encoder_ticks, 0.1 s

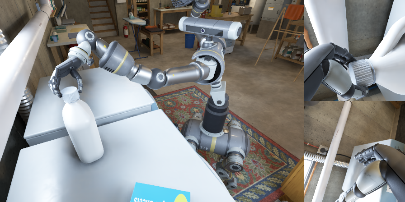R joints 135 51 -29 123 -84 90 -22, 393 -113 504, 31 95 3, 88 -27 -40, 81, tips 13 -10 103, 18 89 104, 3 90 105, -11 90 102, -24 88 86. L joints 114 58 -35 48 -5 -93 -20, 535 754 284, -53 54 -66, -71 -70 0, 48, tips 12 -10 104, 17 -70 105, 3 -70 105, -10 -70 102, -23 -72 92. Torso joints 190. Camera 107 1087 563, 31 -76 -57, -93 -36 -2
3589,2631,1719,3450,1087,3069,1801,81,13,-10,103,18,89,104,3,90,105,-11,90,102,-24,88,86,3347,2704,1649,2589,1988,995,1819,48,12,-10,104,17,-70,105,3,-70,105,-10,-70,102,-23,-72,92,190

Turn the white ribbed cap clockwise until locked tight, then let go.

3588,2632,1719,3451,1087,3069,1801,81,13,-10,103,18,89,104,3,90,105,-11,90,102,-24,88,86,3346,2704,1649,2590,1988,994,1819,32,12,-10,105,17,-69,105,3,-65,105,-10,-65,102,-23,-68,92,190
